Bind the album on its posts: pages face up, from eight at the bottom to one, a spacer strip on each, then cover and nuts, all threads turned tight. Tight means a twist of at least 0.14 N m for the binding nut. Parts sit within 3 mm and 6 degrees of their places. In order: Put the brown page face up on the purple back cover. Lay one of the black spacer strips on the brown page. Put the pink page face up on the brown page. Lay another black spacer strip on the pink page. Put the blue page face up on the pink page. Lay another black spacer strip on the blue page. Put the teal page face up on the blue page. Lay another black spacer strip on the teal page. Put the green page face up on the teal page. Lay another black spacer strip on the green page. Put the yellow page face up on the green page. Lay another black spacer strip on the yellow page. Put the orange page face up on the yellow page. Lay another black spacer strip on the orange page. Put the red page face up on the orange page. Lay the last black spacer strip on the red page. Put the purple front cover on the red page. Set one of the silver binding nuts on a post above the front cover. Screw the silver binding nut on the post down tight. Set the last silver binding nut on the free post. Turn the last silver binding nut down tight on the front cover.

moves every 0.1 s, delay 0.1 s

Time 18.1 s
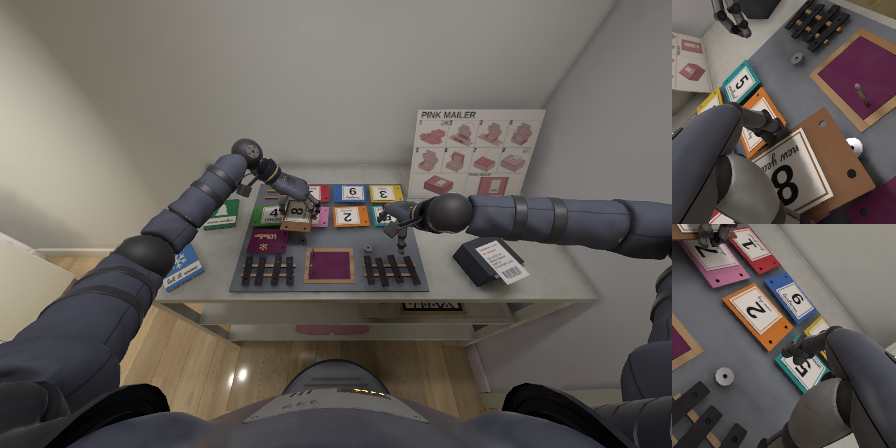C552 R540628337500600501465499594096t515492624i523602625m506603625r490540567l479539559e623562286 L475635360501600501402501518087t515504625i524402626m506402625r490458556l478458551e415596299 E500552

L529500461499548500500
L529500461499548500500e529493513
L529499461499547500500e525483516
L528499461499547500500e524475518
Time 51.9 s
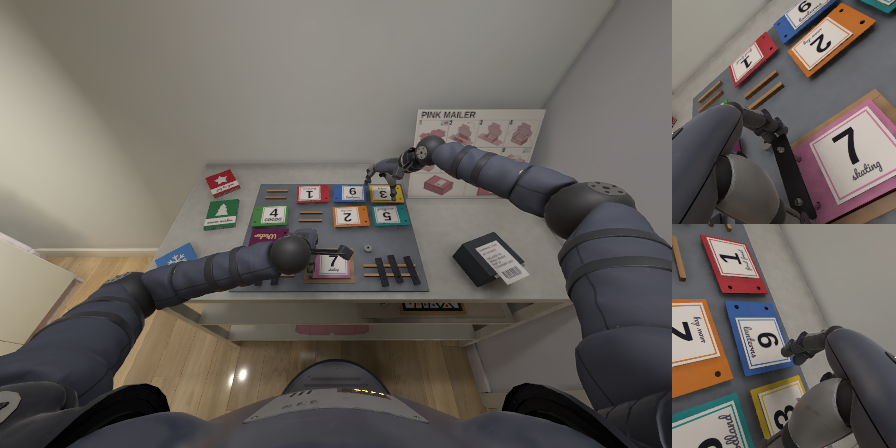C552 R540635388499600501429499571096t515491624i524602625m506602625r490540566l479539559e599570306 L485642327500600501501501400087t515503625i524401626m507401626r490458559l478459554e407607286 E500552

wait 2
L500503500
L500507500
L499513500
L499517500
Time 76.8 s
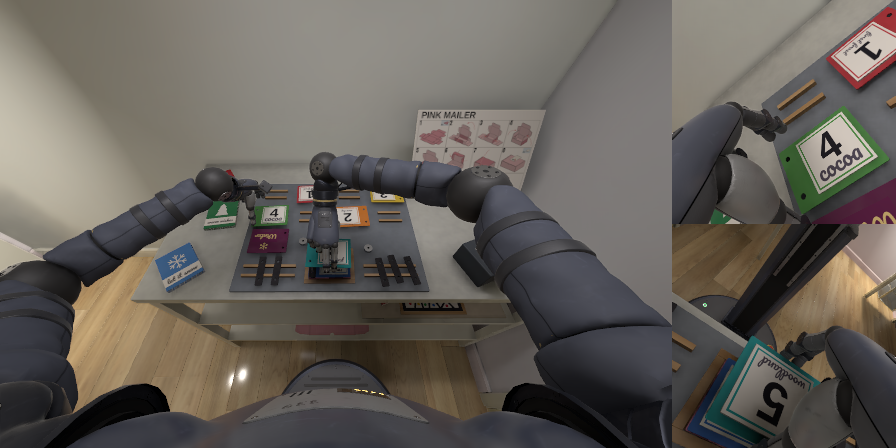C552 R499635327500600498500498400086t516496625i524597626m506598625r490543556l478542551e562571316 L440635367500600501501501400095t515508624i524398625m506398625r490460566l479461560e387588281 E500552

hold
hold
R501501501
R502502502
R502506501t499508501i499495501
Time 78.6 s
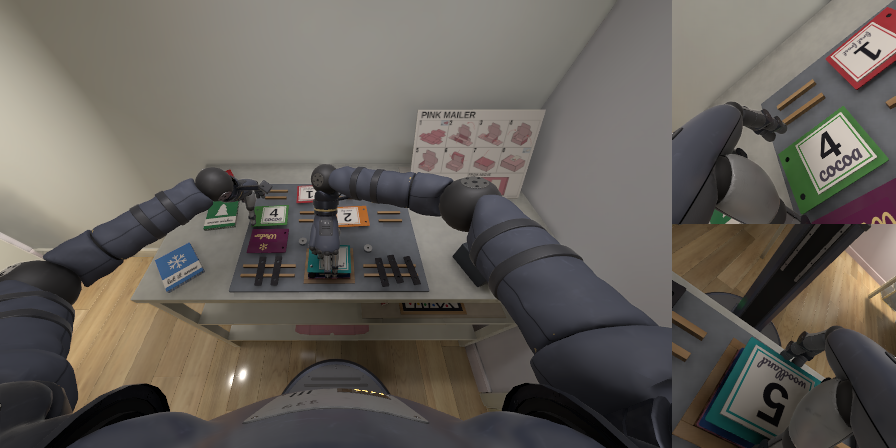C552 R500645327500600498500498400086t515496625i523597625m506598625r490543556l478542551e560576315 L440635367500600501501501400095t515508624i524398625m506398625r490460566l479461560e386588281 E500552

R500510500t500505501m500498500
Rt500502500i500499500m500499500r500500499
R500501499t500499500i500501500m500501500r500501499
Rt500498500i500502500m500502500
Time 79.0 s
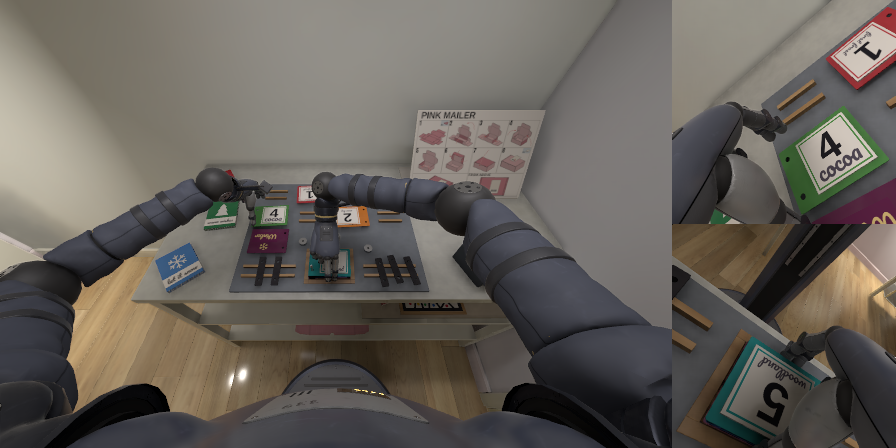C552 R500650327500600499500499400087t515496624i523598625m506598625r490542557l478542552e559578315 L440636367500600501501501400095t515508624i524398625m506398625r490460566l479461560e387588281 E500552

R500500500t500497500i500503500m500504500
Rt500497500i500503500
Ri500503500r500499502l501499502
Ri500501500r500500504l501498503
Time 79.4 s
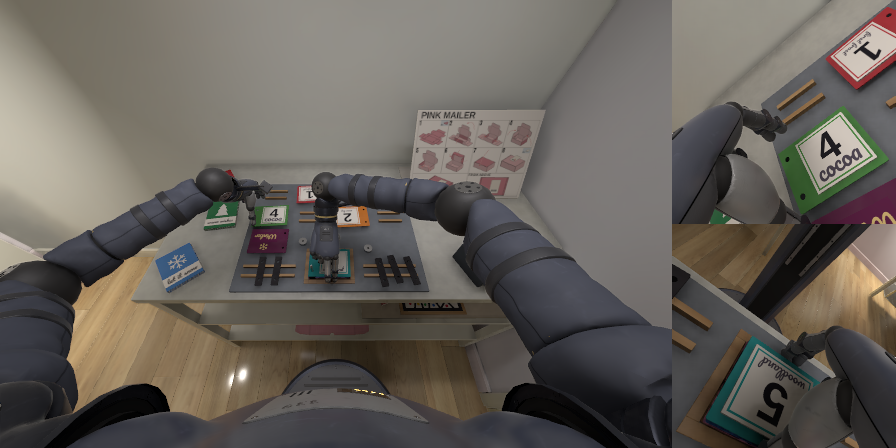C552 R500650327500600499500499400094t515492624i523601625m506601625r490543556l478542552e559578315 L440636367500600501501501400095t515508624i524398625m506398625r490460566l479461560e387588281 E500552

Rr500499504l500499502
Rr500497504l501498503
Rr500498504l501498503
Rr500499505
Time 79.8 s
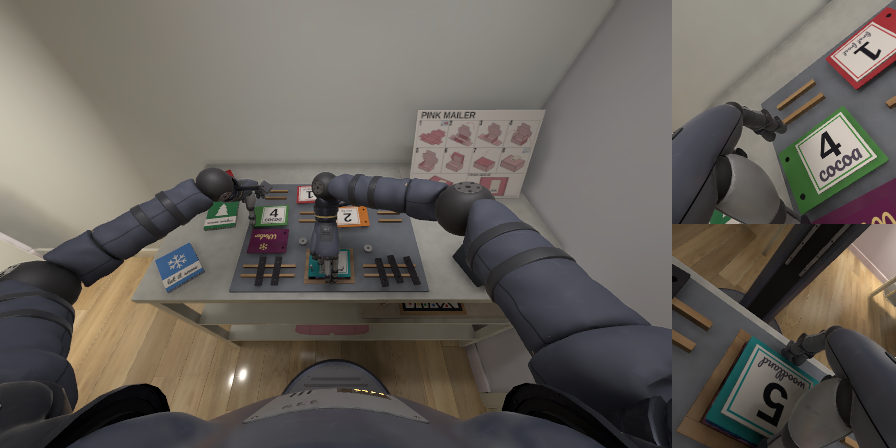C552 R500650327500600499500499400096t515491624i523602625m506602625r490541561l478540555e559578315 L440636367500600501501501400095t515508624i524398625m506398625r490460566l479461560e387588281 E500552

Rl500500502
R500499500
R500495500
R501489500500502500500l500501501
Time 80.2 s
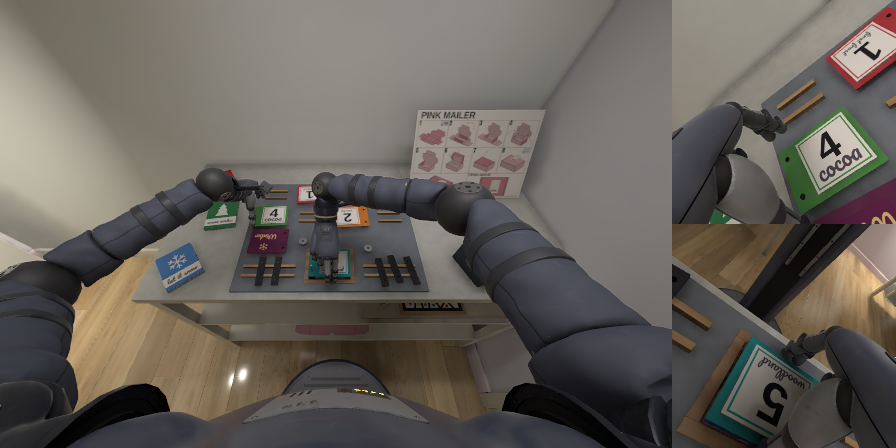C552 R500650327500600499500499400096t515491624i523602625m506602625r490540566l479538558e559578315 L440636367500600501501501400095t515508624i524398625m506398625r490460566l479461560e387588281 E500552

R505483499500510500500
R509481498500520500500
R514487498500532500500l500500501e545496496
R518495497499541500500e556498490
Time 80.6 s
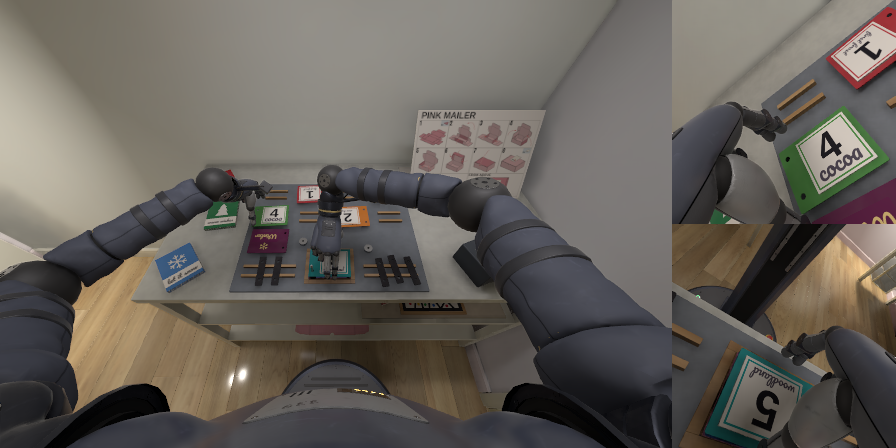C552 R502643327500600499485500401096t515491624i523602625m506602625r490540566l479539559e567576315 L440636367500600501501501400095t515508624i524398625m506398625r490460566l479461560e387588281 E500552

R520499497499546501500e561499484
R520499497500547501500e559498480
R520500496500547500500e557495476
R520501496500547500500e553493473
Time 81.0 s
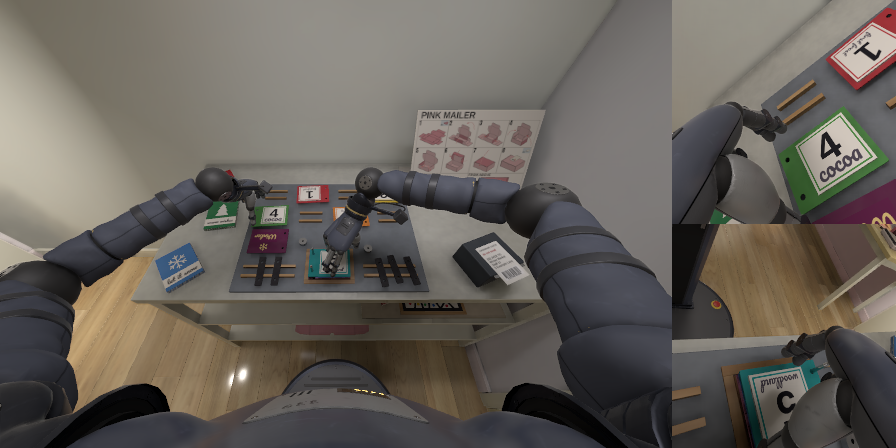C552 R509642326500600500428499431096t515491624i523602625m506602625r490540566l478539560e591574309 L440636367500600501501501400095t515508624i524398625m506398625r490460566l479461560e386588281 E500552

R520500497500546500500e545489474
R519499497500545500500e537486476
R517500497500541501500e529487479
R514500496499538501500e525499478
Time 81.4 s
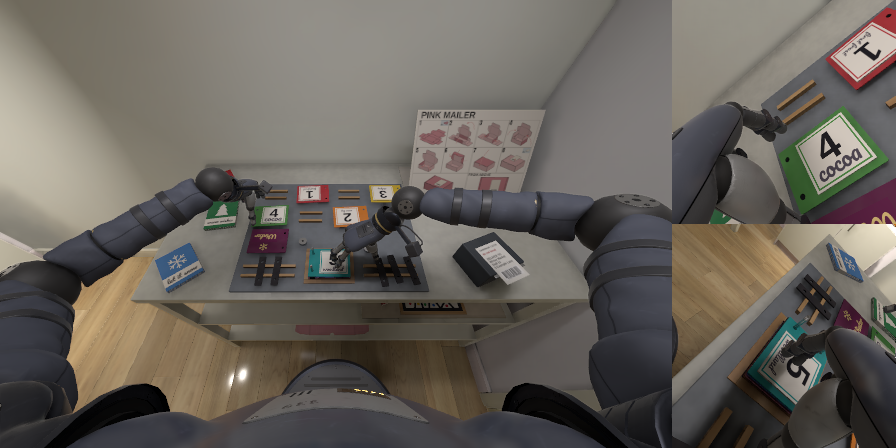C552 R518642325500600500400500492096t515491624i523602625m506602625r490540566l478539560e610570298 L440636367500600501501501400095t515508624i524398625m506398625r490460566l479461560e386588281 E500552

R514500496499537501500e522521472
R516501496499539500500e520534467
R518501497500542499500e514533470
R519500498501545499500
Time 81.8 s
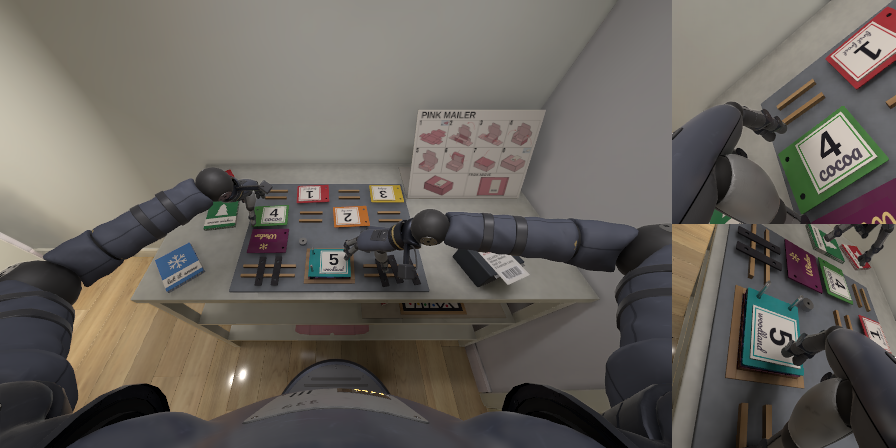C552 R524642323499600500411499546096t515491624i523602625m506602625r490540566l478539560e620576287 L440636367500600501501501400095t515508624i524398625m506398625r490460566l479461560e387588281 E500552

R518500499501547500500
R517501499500545500500
R515503498500540499500
R512507499500528499500
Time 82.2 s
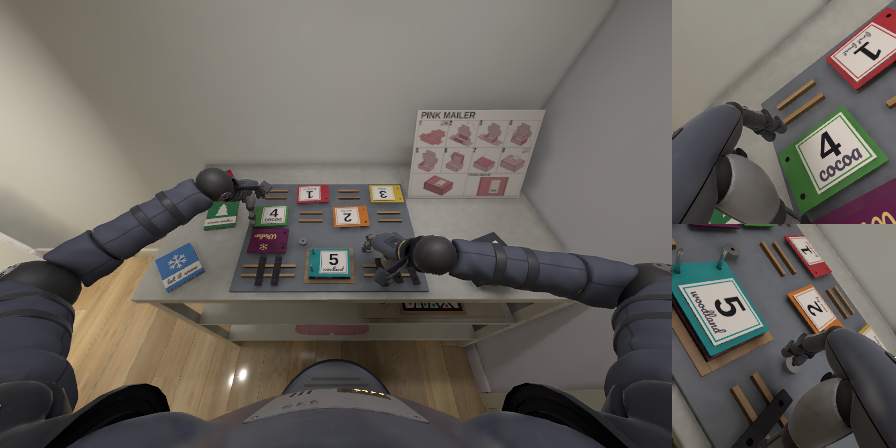C552 R532642322499600501459499591096t515491624i523602625m506602625r490540566l478539560e621587279 L440636367500600501501501400095t515508624i524398625m506398625r490460566l479461560e386588281 E500552

R506509499500516499500e493510502
R503507500500507499500
hold
hold
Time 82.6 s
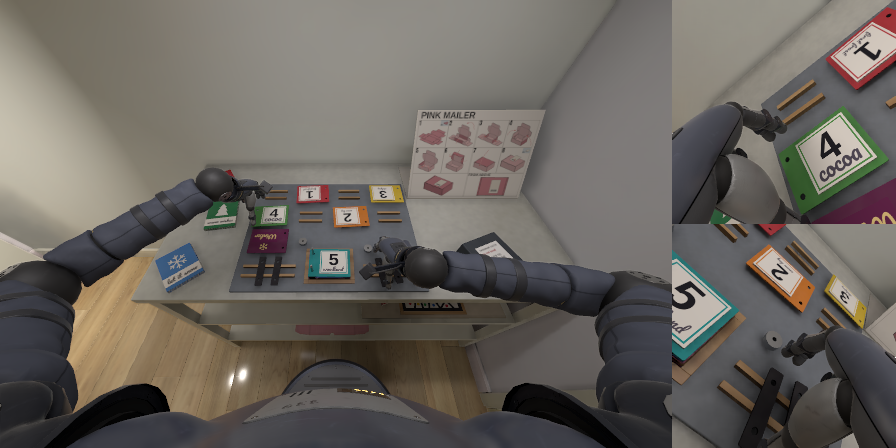C552 R536645322499600501486498599096t515491624i523602625m506602625r490540566l478539560e619592279 L440636367500600501501501400095t515508624i524398625m506398625r490460566l479461560e386588281 E500552

hold
R500502498
R500505498
R500510498
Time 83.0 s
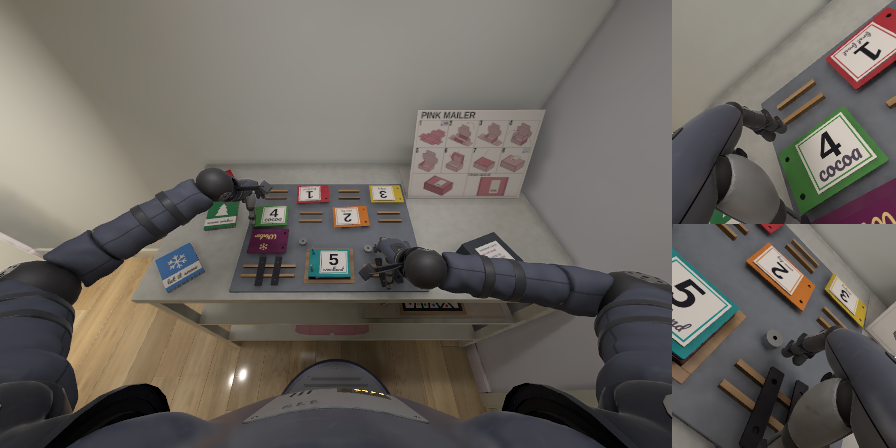C552 R536645321500600501486499599096t515491624i523602625m506602625r490540566l478539560e619592279 L440636367500600501501501400095t515508624i524398625m506398625r490460566l479461560e386588281 E500552

R500513499
R500513500
R500511500
R500506500
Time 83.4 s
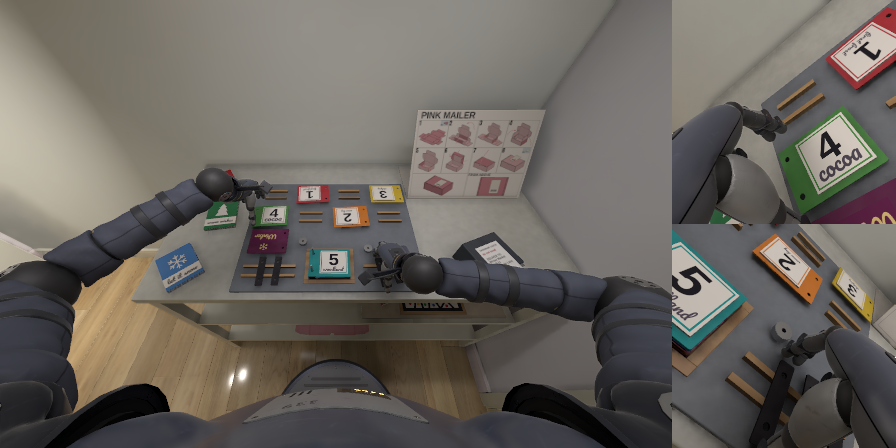C552 R536651321500600501486499599096t515491624i523602625m506602625r490540566l478539560e618594278 L440636367500600501501501400095t515508624i524398625m506398625r490460566l479461560e386588281 E500552

R500502500
hold
Rt500505500i500494500m500495500
hold
Rt500505500i500495500m500495500
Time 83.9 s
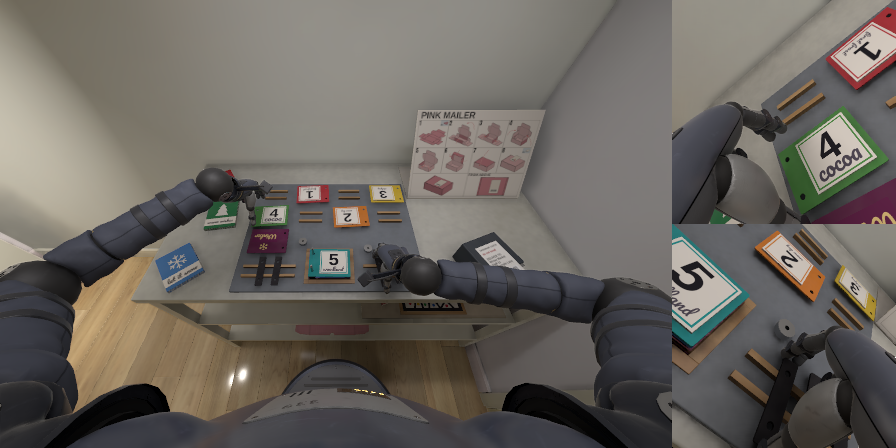C552 R536652321500600501486499599090t515494625i523598625m506599625r490540566l478539560e618595277 L440636367500600501501501400095t515508624i524398625m506398625r490460566l479461560e386588281 E500552

Rt500502500i500500501m500499500
Rt500506502i500498501m500498500r500500498l501500498
Rr500500497
Rt500507501i500496500m500497500l501500497
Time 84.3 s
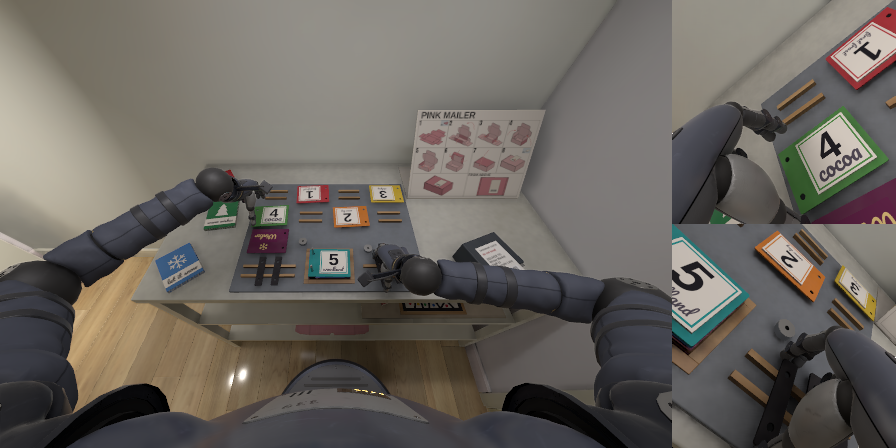C552 R536652321500600501486499599088t515495625i523598626m506598625r490540565l479539559e618595277 L440636367500600501501501400095t515508624i524398625m506398625r490460566l479461560e386588281 E500552

Rr500500497
Rm500496500r500500497l500500497
hold
hold
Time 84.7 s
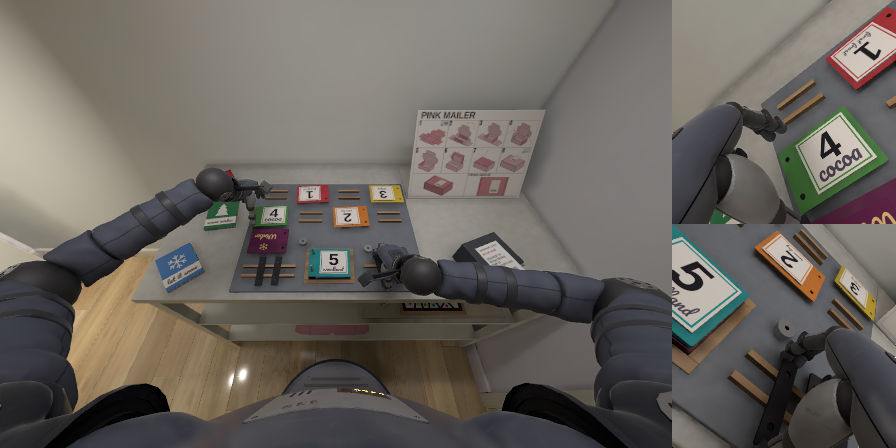C552 R536652321500600501486499599087t515496624i523597625m506598625r490540561l479539555e618595277 L440636367500600501501501400095t515508624i524398625m506398625r490460566l479461560e386588281 E500552

R500496500r500501499l500501499
R497489500
R488478502500501500500
R476470503500502500500r499501499l500501499e480500525
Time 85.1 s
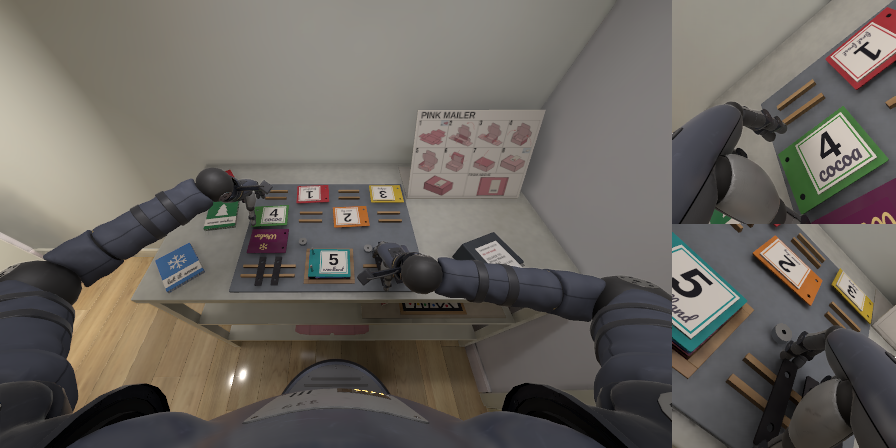C552 R535649321500600501487499599087t515496624i523597625m506597625r490541560l479540554e618594278 L440636367500600501501501400095t515508624i524398625m506398625r490460566l479461560e386588281 E500552

R463469504500503500500e465505535
R454474506500504500500e453509538
R448484507499504500500
R446493507500504499500
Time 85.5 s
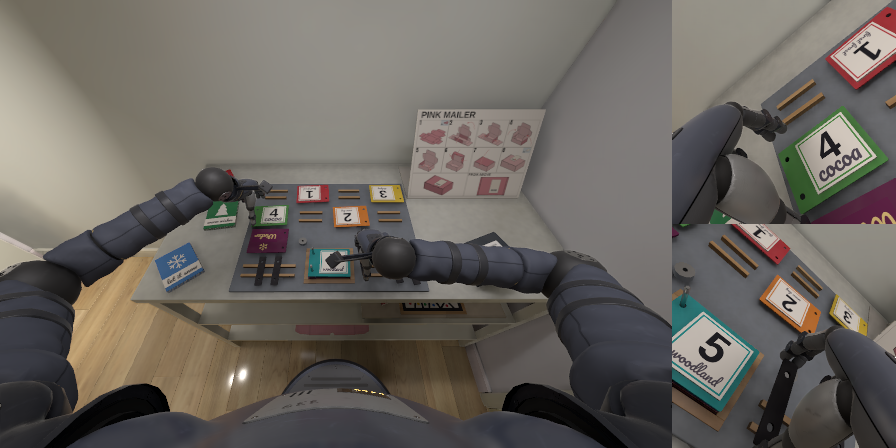C552 R518636323499600501492499600087t515496624i523597625m506597625r490541559l478541553e604596291 L440635367500600501501501400095t515508624i524398625m506398625r490460566l479461560e386588281 E500552

R446498506500504499500
R448499506500504500500e443507518
R455499506500504501500e451502513
R464500504501503501500
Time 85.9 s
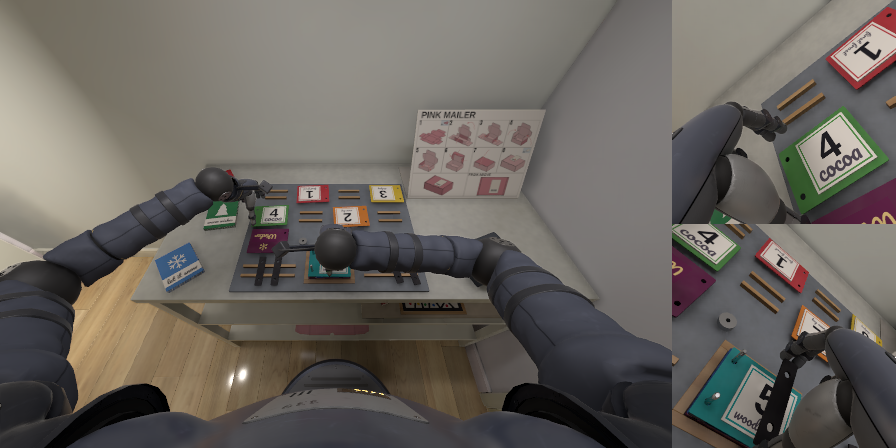C552 R496635326500600501498499600087t515496624i523597625m506597625r490541559l478541553e579601301 L440635367500600501501501400095t515508624i524398625m506398625r490460566l479461560e387588281 E500552

R479500502501502500500
R491500501
hold
hold
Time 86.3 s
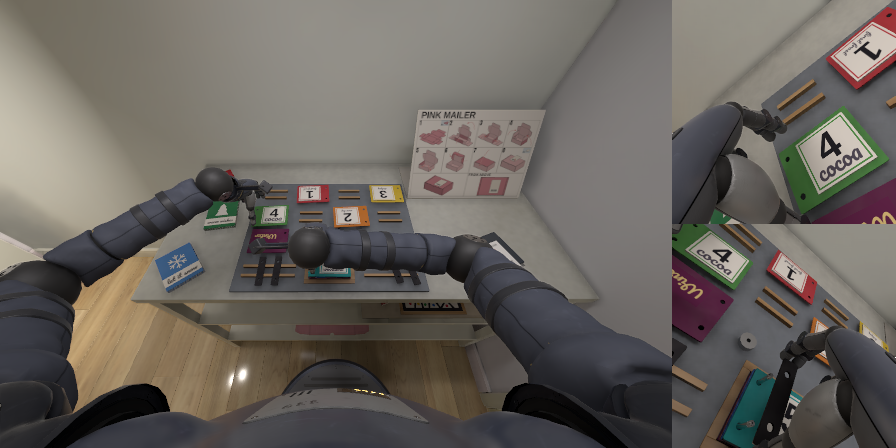C552 R487635327500600501500499600087t515496624i523597625m506597625r490541559l478541553e567602303 L440635367500600501501501400095t515508624i524398625m506398625r490460566l479461560e387588281 E500552

hold
hold
R498501500
R496502501
R495506501
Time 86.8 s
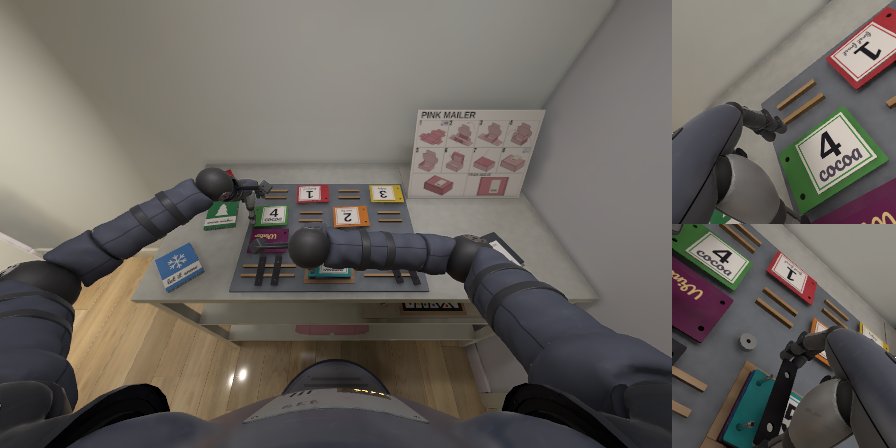C552 R487636327500600501500499600087t515496624i523597625m506597625r490541559l478541553e567602303 L440636367500600501501501400095t515508624i524398625m506398625r490460566l479461560e387588281 E500552

R496509500
R498511500
R500511500
R500509500
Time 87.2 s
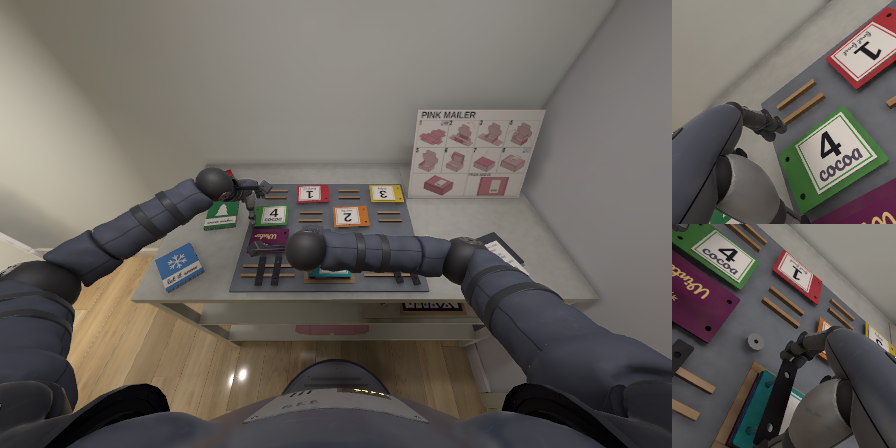C552 R486639328500600501500499600087t515496624i523597625m506597625r490541559l478541553e566603302 L440636367500600501501501400095t515508624i524398625m506398625r490460566l479461560e387588281 E500552

R500506500
R500503500
hold
hold
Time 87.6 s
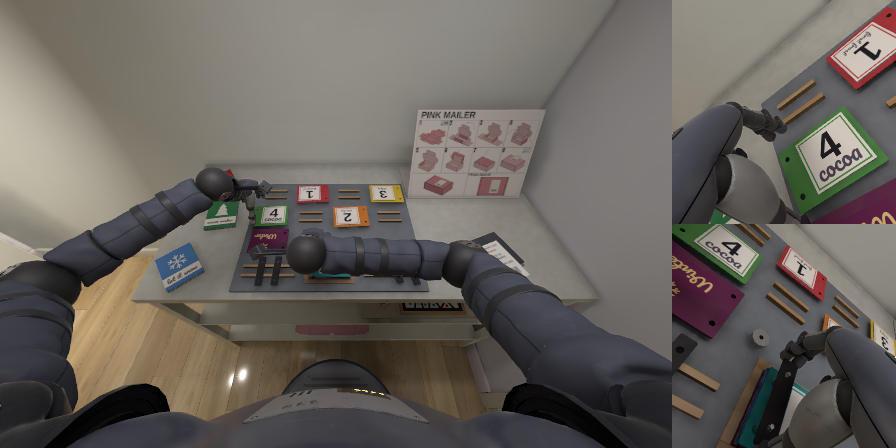C552 R485642327500600501500499600087t515496624i523597625m506597625r490541559l478541553e566604301 L440636367500600501501501400095t515508624i524398625m506398625r490460566l479461560e386588281 E500552

R500503500
R500507500
R500512500
R500515499
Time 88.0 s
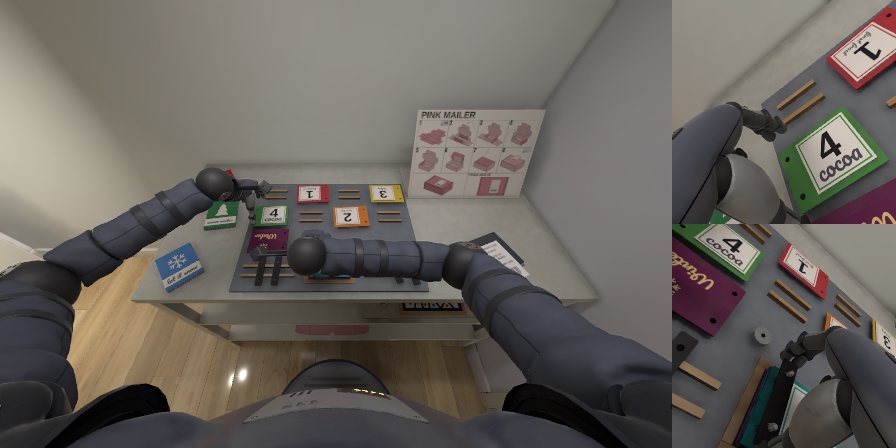C552 R485644328500600501500499600087t515496624i523597625m506597625r490541559l478541553e566605301 L440636367500600501501501400095t515508624i524398625m506398625r490460566l479461560e386588281 E500552

R501513499e501502498
R501508500t500505501m500498500
Rt500502500i500499500m500499500
Rt500499500i500501500m500501500
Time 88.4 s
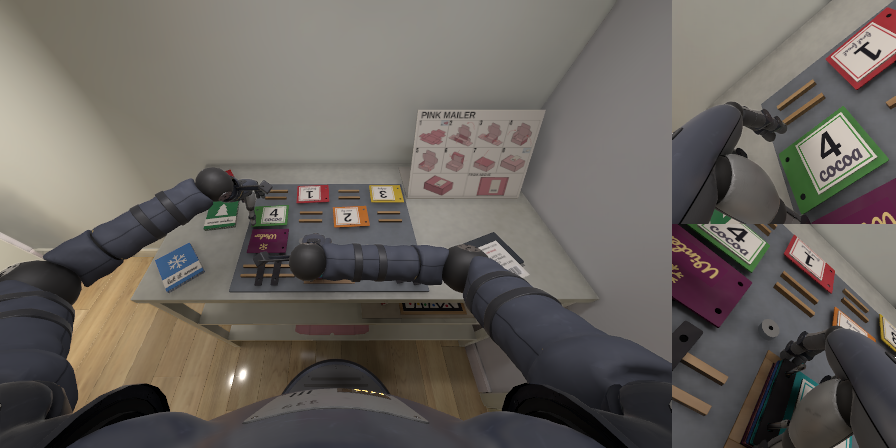C552 R486649328500600501500499600087t515496624i523597625m506597625r490541559l478541553e567606300 L440636367500600501501501400095t515508624i524398625m506398625r490460566l479461560e386588281 E500552

Rt500498500i500502500m500502500
Rt500497500i500504500m500504500
Rt500497500m500504500
Ri500502500r500500502l500500502
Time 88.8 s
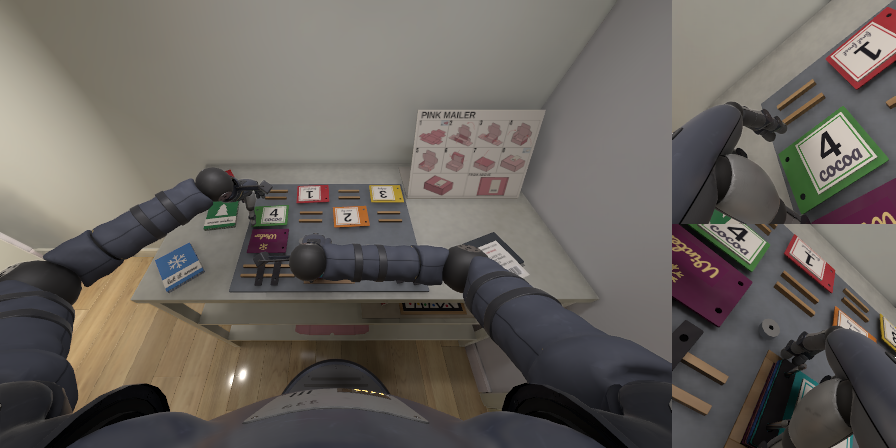C552 R486649328500600501500499600093t515492624i524601625m506601625r490541559l478541553e567606300 L440636367500600501501501400095t515508624i524398625m506398625r490460566l479461560e387588281 E500552

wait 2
Rr500500502l500500502
hold
Rr500500502
Rr500500502l500500502
R500499500r500500502 L501501501
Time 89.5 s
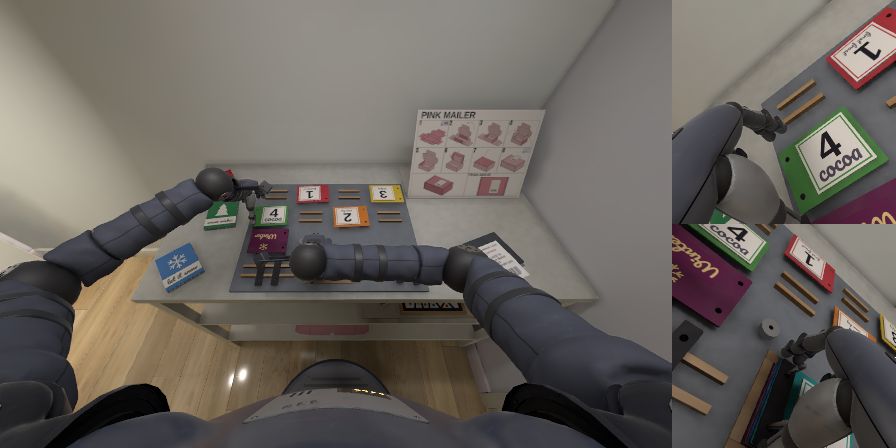C552 R486649328500600501500499600096t515491624i524602625m506602625r490541563l478541557e567606300 L440636367500600501501501400095t515508624i524398625m506398625r490460566l479461560e386588281 E500552

R500495500r500500502l501500501 L504506504
R500489500l501499501 L508512508500498500500
R502479503r500499501 L514519514500496500500
R507472508 L518522519500496500500
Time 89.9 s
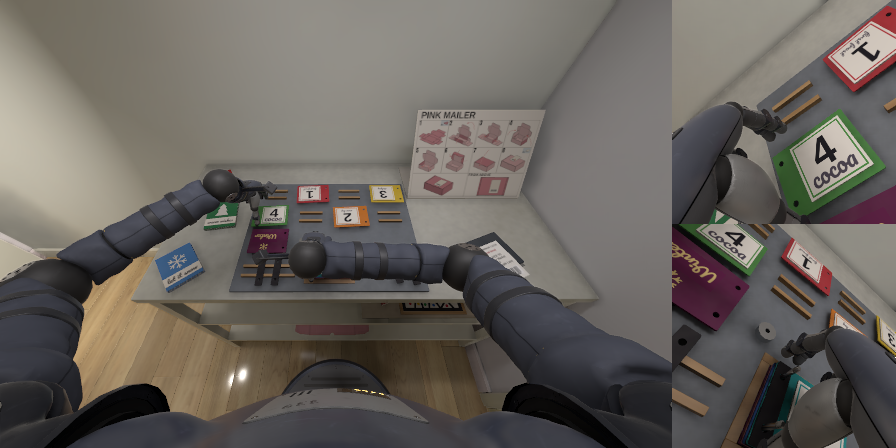C552 R486645328500600501500499600096t515491624i524602625m506602625r490541565l478540559e567605301 L442639370500600501503501400095t515508624i524398625m506398625r490460566l479461560e389590283 E500552

R517475519r500499501 L514516515500497500500
R525483530l501499501e524484507 L507507507
R532492536e530484504 L502502502
R535497539e531487500
